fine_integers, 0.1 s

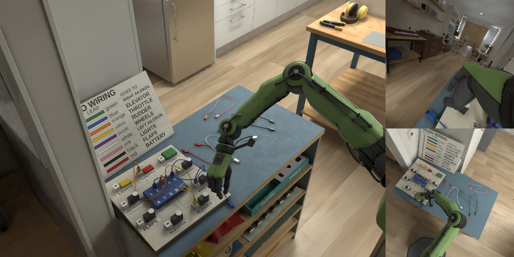R 481 -357 959, 4 34 -94, 79 56 24, 8, tips 15 30 124, 15 63 125, 7 43 75, -10 40 66. Base. Camera 793 364 1941, -22 -72 -66, -95 32 -4
48089,-35740,95867,-13314,-26656,-5012,767,1495,3039,12384,1519,6303,12531,654,4309,7474,-979,4022,6587,0,0,0

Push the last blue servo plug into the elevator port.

47731,-36846,95680,-14081,-24874,-4632,785,1481,3024,12385,1502,6331,12535,649,4307,7481,-978,4022,6596,0,0,2
